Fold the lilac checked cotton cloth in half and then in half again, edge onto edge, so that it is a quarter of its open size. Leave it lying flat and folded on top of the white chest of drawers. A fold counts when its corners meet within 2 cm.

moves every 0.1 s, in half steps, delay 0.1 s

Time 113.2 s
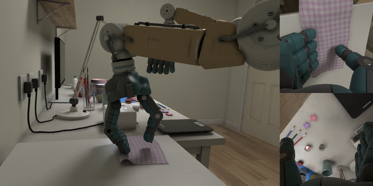C508 R531507513500600500451500413157t500404681i543593684m514593684r486593684l457593684e607461481 L499551386519598503597480515043t500535680i543466684m514466684r486466684l457466684e557487341

L509464496498526499500t500506500i500495500m500495500r500495500l500495500
L514464499497550498500t500502500i500500499m500500499r500500499l500500499
L516464512494564499500t500507500i500496499m500496499r500496499l500496499
L514466524493572500500t500503500i500500499m500500499r500500499l500500499
L510468538492578502500t500508500i500494500m500494500r500494500l500494500
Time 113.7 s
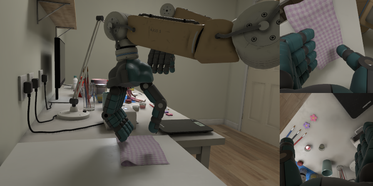C508 R531507513500600500451500413157t500404681i543593684m514593684r486593684l457593684e607461481 L501543387519598492595479479051t500540680i543462684m514462684r486462684l457462684e557486345

L508470546491578504500t500503500i500499500m500499500r500499500l500499500
L505472547491574504500t500507500i500493500m500493500r500493500l500493500
L503474543494570503500t500502500i500498500m500498500r500498500l500498500
L497476537495562501500t500507500i500493500m500493500r500493500l500493500
L494476531493554500500t500503500i500498500m500498500r500498500l500498500
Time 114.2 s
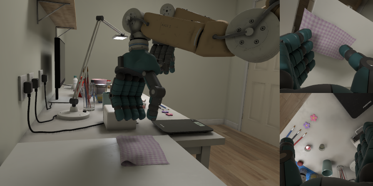C508 R531507513500600500451500413157t500404681i543593684m514593684r486593684l457593684e607461481 L502536398507597477565478427062t500545680i543457684m514457684r486457684l457457684e562484361

L490476529489548498500t500508500i500493500m500493500r500493500l500493500
L489476531486544496500t500503500i500498500m500498500r500498500l500498500
L489474531484538495500t500508500i500493500m500493500r500493500l500493500
L491476527483532497500t500508500i500493500m500493500r500493500l500493500
L495484516489518498500
